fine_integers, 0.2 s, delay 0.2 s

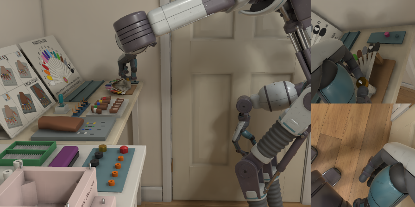R 166 -155 446, -62 -13 -77, 75 17 -63, 37, tips 21 29 153, 30 87 155, 6 87 154. L 697 185 833, 0 1 -100, -98 21 1, 7, tips 26 -39 133, 26 -77 135, 9 -56 79. Base. Camera -383 1488 1204, 55 -79 -28, -82 -57 -2
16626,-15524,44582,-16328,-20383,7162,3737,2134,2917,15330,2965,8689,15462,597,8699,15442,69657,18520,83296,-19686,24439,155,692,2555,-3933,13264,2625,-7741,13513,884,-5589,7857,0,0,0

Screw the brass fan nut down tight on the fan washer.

16625,-15526,44583,-16325,-20383,7162,3691,2154,2917,15334,2964,8686,15396,599,8707,15438,69629,18523,83296,-18532,25414,86,0,2574,-5039,12758,2825,-6544,12914,886,-5587,7868,4,11,1
